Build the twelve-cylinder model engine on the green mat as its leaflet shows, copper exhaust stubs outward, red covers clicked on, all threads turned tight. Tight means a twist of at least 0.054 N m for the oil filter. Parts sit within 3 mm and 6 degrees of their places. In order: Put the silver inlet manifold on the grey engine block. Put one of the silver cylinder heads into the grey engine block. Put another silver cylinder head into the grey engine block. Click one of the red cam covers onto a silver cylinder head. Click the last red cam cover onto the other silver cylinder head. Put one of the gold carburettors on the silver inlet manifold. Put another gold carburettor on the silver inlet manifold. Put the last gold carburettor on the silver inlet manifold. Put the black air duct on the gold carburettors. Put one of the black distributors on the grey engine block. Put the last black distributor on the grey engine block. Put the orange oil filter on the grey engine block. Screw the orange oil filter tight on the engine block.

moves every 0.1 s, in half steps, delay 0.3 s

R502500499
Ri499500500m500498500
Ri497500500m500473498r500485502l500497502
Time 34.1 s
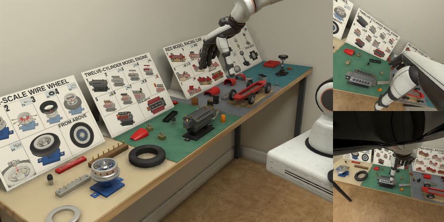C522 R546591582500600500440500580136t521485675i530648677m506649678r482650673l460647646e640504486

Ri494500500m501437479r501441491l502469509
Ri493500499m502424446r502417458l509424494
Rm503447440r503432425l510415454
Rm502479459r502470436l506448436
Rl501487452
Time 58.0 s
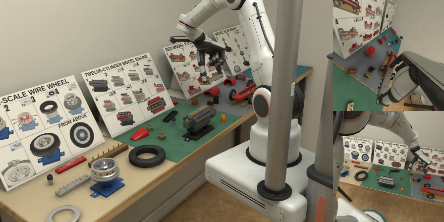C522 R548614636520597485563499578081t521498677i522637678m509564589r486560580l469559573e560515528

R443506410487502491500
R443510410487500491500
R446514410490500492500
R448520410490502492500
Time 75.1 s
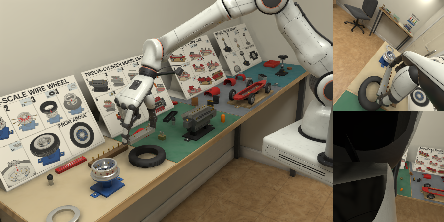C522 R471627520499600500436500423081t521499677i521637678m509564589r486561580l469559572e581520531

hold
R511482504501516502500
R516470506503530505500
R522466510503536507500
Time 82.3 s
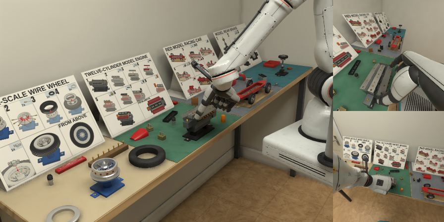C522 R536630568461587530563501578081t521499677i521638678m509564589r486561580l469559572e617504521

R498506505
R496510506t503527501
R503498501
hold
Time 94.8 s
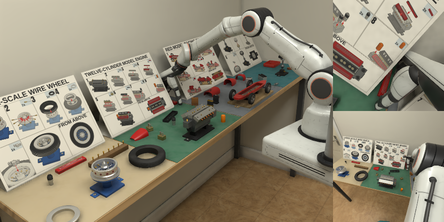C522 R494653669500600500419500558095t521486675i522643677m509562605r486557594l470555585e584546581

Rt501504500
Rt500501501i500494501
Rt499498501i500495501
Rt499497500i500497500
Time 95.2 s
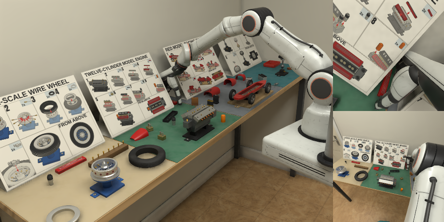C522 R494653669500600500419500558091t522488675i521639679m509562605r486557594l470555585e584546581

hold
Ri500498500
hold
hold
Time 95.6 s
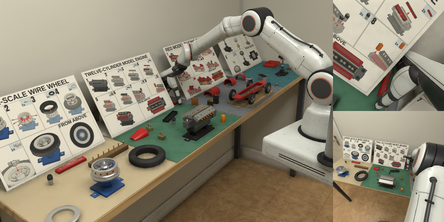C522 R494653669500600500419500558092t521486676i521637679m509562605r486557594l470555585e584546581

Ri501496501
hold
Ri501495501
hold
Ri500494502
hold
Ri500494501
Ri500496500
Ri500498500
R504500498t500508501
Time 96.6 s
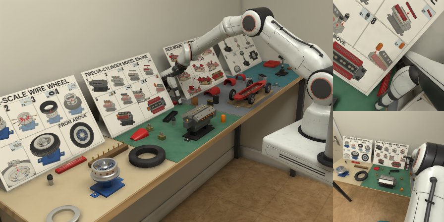C522 R494653669499600500419499558092t521486676i522636680m509562605r486557594l470555585e585546581

R504496498t500514501i500494499
R504494498t500514501i500493499
R502494499t500507500i500497499
Rt500507502i500496502m500500498r500500498l501500499
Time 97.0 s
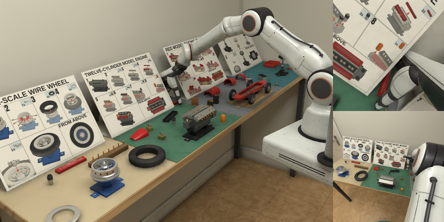C522 R494653669500600500419499558090t521488676i522636679m509562605r486557594l470555585e585546581

R502496499t500516503i500485503m500500495r500500496l501500496
Rt501524502i501475502r500500496
Rm500500495r500500496l501501496
Rm500500496r500500496l501501496
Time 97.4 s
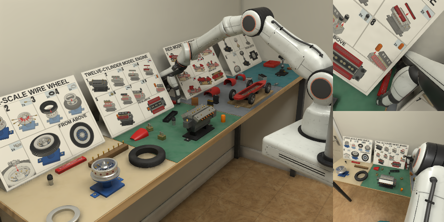C522 R494652669500600500419500558080t521497677i521635678m509562605r486557594l470555584e585546581

R504492498m500500496r500500496
R506482495t500524502m500500496r499501496l500501497
R515472489m500500496r499501496l500501497
R524468480m500500496r499501496l500501497
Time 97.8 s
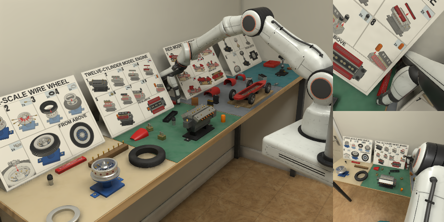C522 R494652669500600500419500558079t522497677i521632679m509562599r486557589l470556580e585546581

R536464473m500500496r500501496l500501497
R544460467
R552454461m500502498r500502498l500501498
R559448451
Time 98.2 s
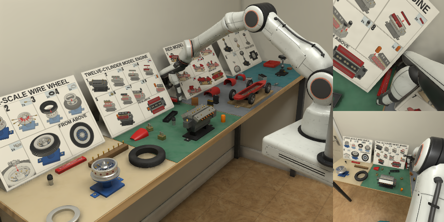C522 R496649667500600500419500558079t521497677i521632679m509562594r486558584l470558575e587541578

R558442449500506500500
R548442451502516504500m500501499r499502499
R536450453503522505500
R524464456502524504500
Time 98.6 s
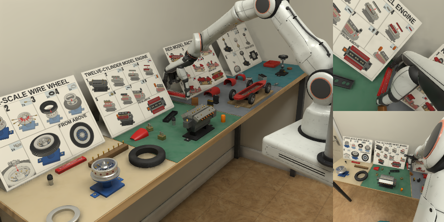C522 R508638658499600501419499558079t521497677i521632679m509563590r486560580l469559572e595527570

R518472459502524504500
R517478461502522504500
R516480464502518504500
R514484467501516502500
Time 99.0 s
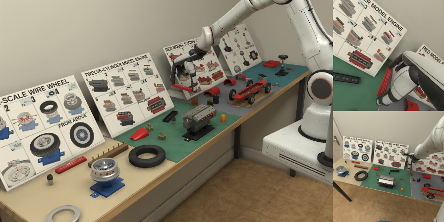C522 R516628648495600504429493570080t521497677i521632679m509564589r485561579l469559572e604515557

R512486468501516502500
R511488466502516504500
R513488466501516506500
R514486463501518506500
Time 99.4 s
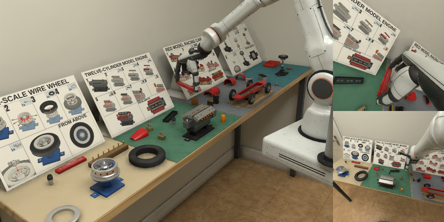C522 R519624641492599506439490579080t521497677i521632679m509564589r485561579l469559572e609510548

R514488463502518504500
R514488458503520505500
R518488448502526508500
R522486437501530511500
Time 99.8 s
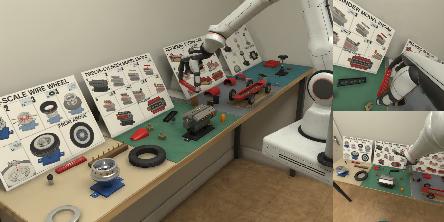C522 R521621633488599509452487586080t521497677i521632679m509564589r485561579l469559572e613507541

R523486430501532513500
R524488427499532512500
R524492427497532512500
R524494427497534512500
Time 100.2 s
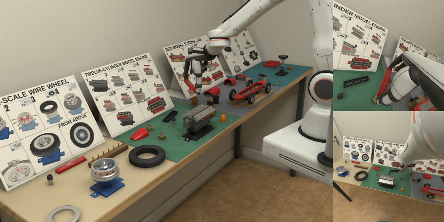C522 R525618623484598513470482594080t521497677i522632679m509564589r485561579l469559572e619504533

R524496427497534512500
R521498426495532513500
R521500426495532513500
R523502426493532514500
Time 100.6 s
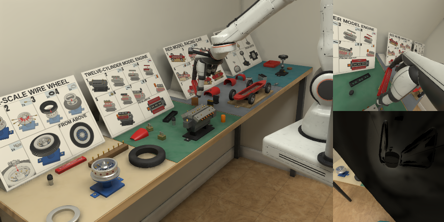C522 R529616607477595519496480598080t521497677i521632679m509564589r485561579l469559572e626503525

R521504426493532514500
R521508426491532515500
R519512427491530515500
R519516427491530515500
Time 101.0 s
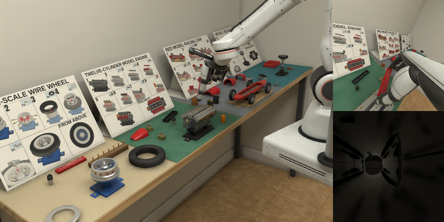C522 R533614592471592525523482596080t521497677i521632679m509564589r485561579l469559572e631503522

R518524428490530516500
R514534439490528516500
R505544463491522513500
R497542484493516508500
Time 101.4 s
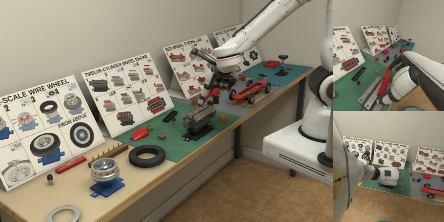C522 R537616576465589530547489588080t521497677i521632679m509564589r485561579l469559572e630503522

R497526495
hold
hold
R503498501
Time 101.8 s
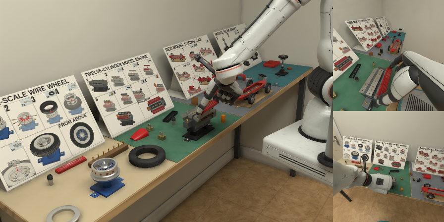C522 R538624568461586533562499578080t521497677i521632679m509564589r485561579l469559572e623503521

R501500502498500501500
R500504504496500502500
R498506505
R498508505498502501500
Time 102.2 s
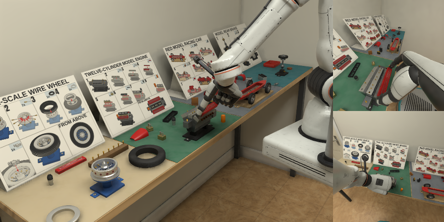C522 R538625567461587532563499578080t521497677i521632679m509564589r485561579l469559572e622503521

R500506504
R499504503
R500500500
R502500499
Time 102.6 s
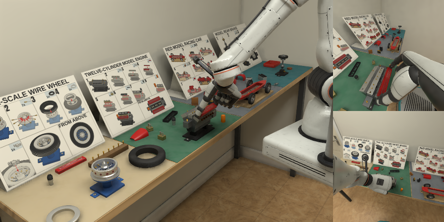C522 R537627568461587531563501577080t521497677i521632679m509564589r485561579l469559572e621503521

hold
R503500503
hold
R502498504
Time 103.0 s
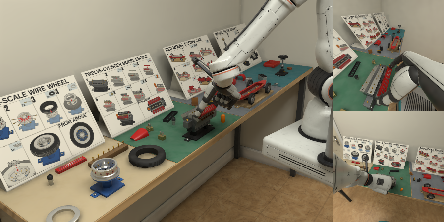C522 R537627568461587531564501577080t521497677i521632679m509564589r485561579l469559572e620503521

R499498503
hold
R502502499
R500504500
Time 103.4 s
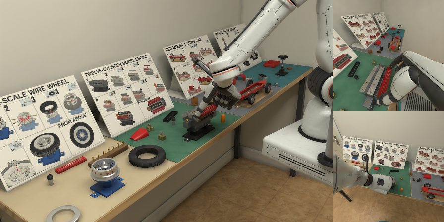C522 R537627568461587531564501577080t521497677i521632679m509564589r485561579l469559572e620503521

R499506503
R500506504
hold
R503498501
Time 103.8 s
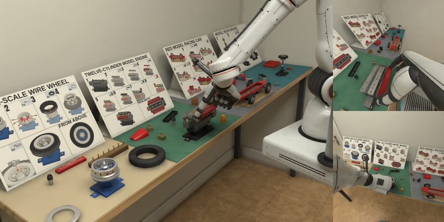C522 R536628568461587531564501577080t521497677i521632679m509564589r485561579l469559572e619504521

hold
hold
hold
hold
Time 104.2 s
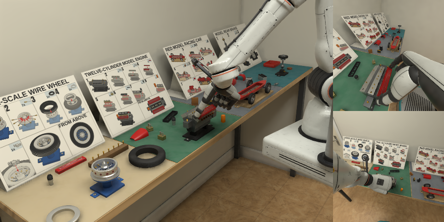C522 R536628569461587531564501577080t521497677i522632679m509564589r485561579l469559572e619504521

hold
R499506503t502529501i501472501
R495512504t502536501i501465500
R494516507t502537501i502464500
R493522510t502538500i502462499
R491524509t502540500i502464500
R491522509
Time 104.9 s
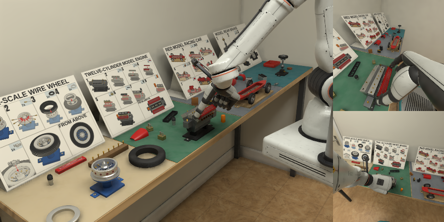C522 R536629569461587531564501577080t521497677i521632679m509564589r485561579l469559572e618504521

hold
R493518510
R498508505
R503500501
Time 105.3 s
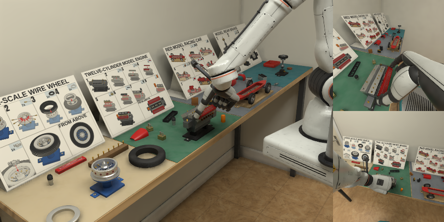C522 R536629569461586532564500577079t521498677i521632679m509564589r485561579l469559572e616504521

R503498501
hold
hold
Rt501520501i501481501
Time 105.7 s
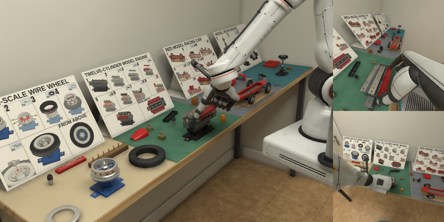C522 R536629569461587532564500577079t521498677i521632679m509564589r485561579l469559572e617504521

R502502504t500499500i500499500
R501500502i500501500
R503498501t500499500i500502500
Rt500499501i500502501
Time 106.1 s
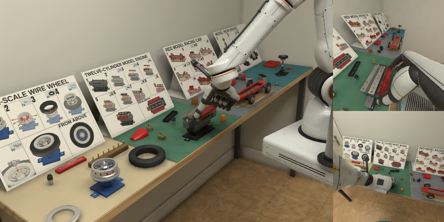C522 R536629569461587531564501577080t521497677i521633679m509564589r485561579l469559572e617504521

R503498501t500498501i500502501
R504496500t500492499i500508499m500498506r500498505l501498505
R504494498i501508498m500497510l500498505
R507488497i501507498m500497511r500497509l501498508
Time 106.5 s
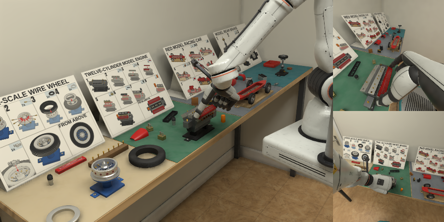C522 R536629569461587531564501577085t521494677i521636679m509564589r485561579l469559572e617504521

R510478493m500500509r500499506l501499506
R510462493t501499500m500501506r500500505l500500504
R507452497i500501500m500501504r500500503l500500502
R504466500r500500503l501500502
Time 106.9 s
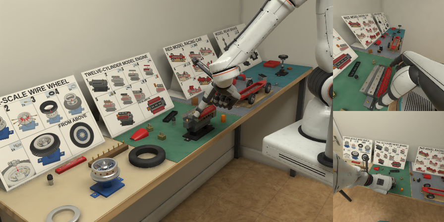C522 R537627568461587531563501577095t521487676i522645677m509561600r486558587l469557579e619504521

hold
Rr500499502l501499502
hold
hold
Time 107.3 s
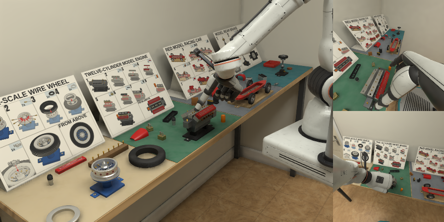C522 R538619567461587530563502577096t521486676i522645677m509562605r486558592l469556583e627503521

hold
hold
R501500502
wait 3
B500502500
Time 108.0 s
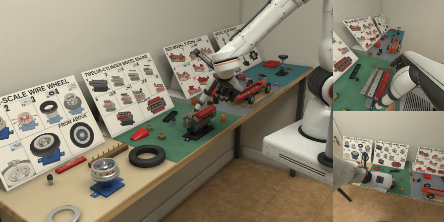C522 R538620567461587531564501577096t521486676i522645677m509562605r486557594l470555584e627503521

B500509500
B499519500
B498529500
R499500498 B498537500
B498545500
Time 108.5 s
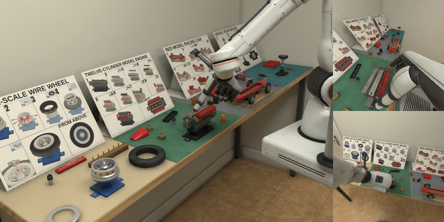C522 R536620566461587530563502577096t521486676i522645677m509562605r486557594l470555584e625503521

B498553500
B498559500
B497563500
B497566500
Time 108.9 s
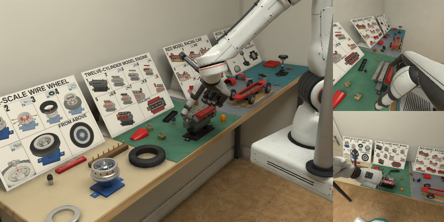C522 R522620555461587530563502577096t521486676i522645677m509562605r486557594l470555584e614503511

B497568500
B497568500
B497566501
B497564501
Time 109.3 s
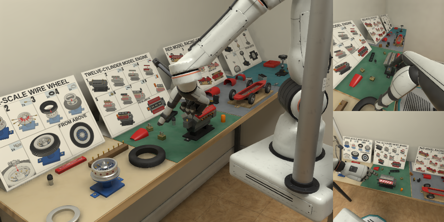C522 R501620537461587531564502577096t521486676i522645677m509562605r486557594l470555584e592503493

B497560500
B497555500
B498547500
B499539500
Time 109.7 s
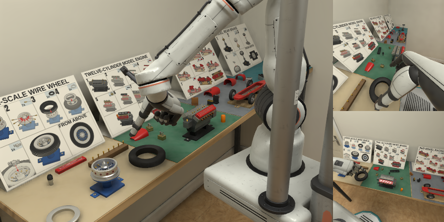C522 R478620518461587531563501577096t521486676i522645677m509562605r486557594l470555584e570503475

B499531500
B499522500
B499512500
hold
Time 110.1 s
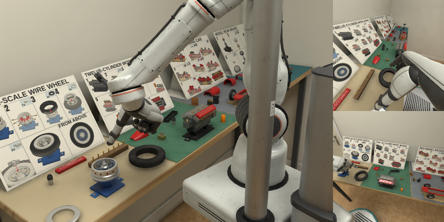C522 R464620507461587531564501577096t521486676i522645677m509562605r486557594l470555584e553503461

hold
hold
hold
R477498508499500498500
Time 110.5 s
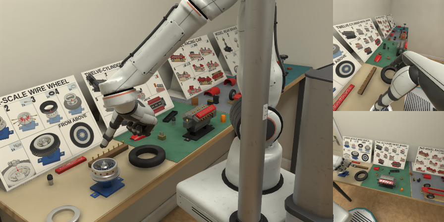C522 R460620503461587531564501577096t521486676i522645677m509562605r486557594l470555584e548503457

R452494515496502495500
R429494522494502492500
R413496527494500492500
R406500530494500492500
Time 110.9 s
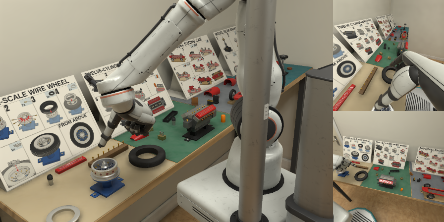C522 R456620504462587530564501577096t521486676i522645677m509562605r486557594l470555584e547503457

R406504530492502493500
R410510528493502494500
R410516528495500494500
R411528526495500494500
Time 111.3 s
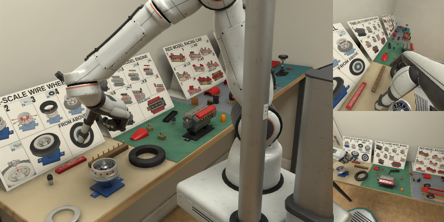C522 R437620510469591526565500576096t521486676i522645677m509562605r486557594l470555584e529506459

R415538526493500494500
R431554523493500494500
R448566517496500495500
R471564509497500497500
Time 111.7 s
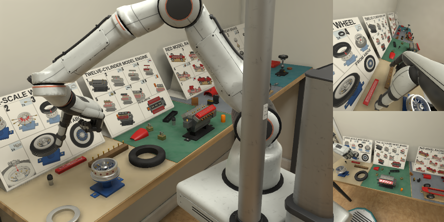C522 R420624515475594522566500575096t521486676i522645677m509562605r486557594l470555584e508516462

R490552502497500499500
R500526500
hold
R504498498
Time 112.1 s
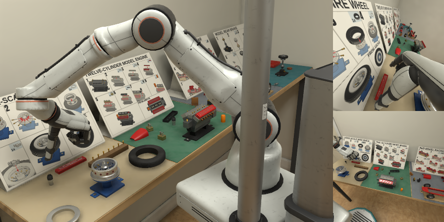C522 R408639518482597518567499574096t522486676i522645677m509562605r486557594l470555584e492529466

hold
hold
hold
hold
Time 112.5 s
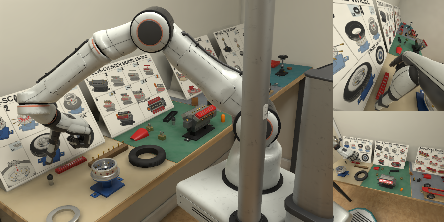C522 R408641518481597518567500574096t522486676i522645677m509562605r486557594l470555584e491530466

R504496498
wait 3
R502508499
R502520499
R502530499
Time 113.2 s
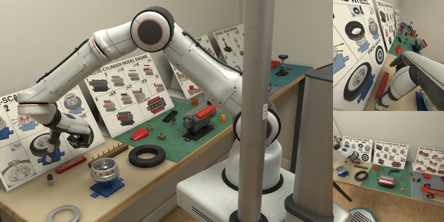C522 R408641518481597518567500574096t522486676i522645677m509562605r486557594l470555584e491530466

R502534499498500501500
R504534500
R504532500
R502524499
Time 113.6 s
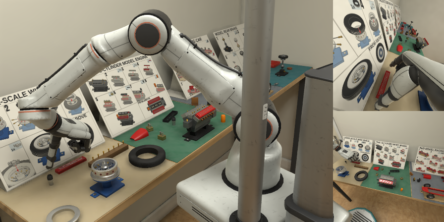C522 R407647518481597517567500574096t522486676i522645677m509562605r486557594l470555584e490532466

R502516499
hold
hold
R504496500t500505501i500497501
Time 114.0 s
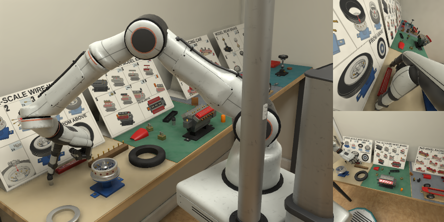C522 R407653518481597517567500574096t522486676i522645677m509562605r486557594l470555584e487535467

R504492500t500511501i500492501
Rt500514501i500488501
R502496499t499511500i499489500
Ri499498500
Rt500507502i500493502m500500498r500500498l500500499
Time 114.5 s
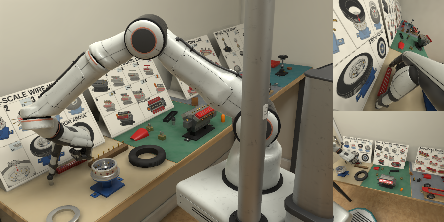C522 R408653518481597517567500574089t522492677i522641678m509562605r486557594l470555584e487535467

Rt501517502i501483503m500499495r500500496l501500496
Rt502524502i502474503r500500496l501501496
R503492501t501524501i501475502m500500495r500500496l501501496
R505470502499500498500t501524501m500500495r500500496l501501496
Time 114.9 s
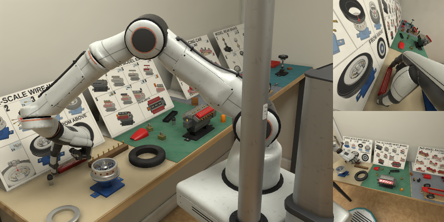C522 R408653518481597517567500574079t521499677i521636678m509562605r486557593l470555584e487535467

R511442506498498496500r500501496
R532422521496498495500m500500496r500501496l500501497
R553420535492500493500m500500496r500501496l500501497
R570430547491500491500
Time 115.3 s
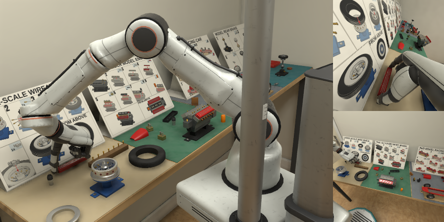C522 R408650518481597517567500574078t521499677i521634679m509562598r486557588l470556579e488534467

R579442552493500490500m500501496r500501497l500501497
R586452553493500490500
R587458555493500490500m500502498r499502498l500501498
R590464558493500490500
